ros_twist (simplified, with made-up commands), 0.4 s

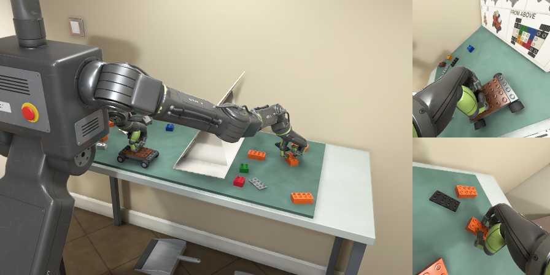R 584 -589 27, 0 -1 -100, 60 -80 0, 8, tips 18 31 107, 18 63 108, 7 45 63, -10 42 57, -22 42 51. L 378 -54 46, 1 -1 -100, -100 -2 -1, 2, tips 17 -32 103, 19 -54 105, 6 -43 74, -10 -40 66, -21 -39 60. Base. Camera -623 -679 693, 84 30 -45, 36 -93 4

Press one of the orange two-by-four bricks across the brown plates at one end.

right_twist: {linear: {x: 0.000, y: 0.000, z: 0.000}, angular: {x: 0.00, y: 0.00, z: 0.00}}
right_gripper: {position: 0.000}
right_thumb: {thumb_x: 0.000, thumb_y: 0.000, thumb_z: 0.000}
right_index: {index_x: 0.000, index_y: 0.000, index_z: 0.000}
right_middle: {middle_x: 0.000, middle_y: 0.000, middle_z: 0.000}
right_ring: {ring_x: 0.000, ring_y: -0.001, ring_z: 0.003}
right_little: {little_x: -0.001, little_y: 0.000, little_z: 0.003}
left_twist: {linear: {x: 0.001, y: 0.000, z: 0.005}, angular: {x: 0.01, y: 0.01, z: 0.00}}
left_gripper: {position: 0.000}
left_thumb: {thumb_x: 0.001, thumb_y: -0.013, thumb_z: -0.005}
left_index: {index_x: 0.003, index_y: 0.003, index_z: -0.007}
left_middle: {middle_x: 0.000, middle_y: 0.000, middle_z: -0.007}
left_ring: {ring_x: 0.000, ring_y: 0.000, ring_z: -0.006}
left_little: {little_x: 0.001, little_y: -0.001, little_z: -0.006}
cmd_vel: {linear: {x: 0.000, y: 0.000}, angular: {z: 0.000}}
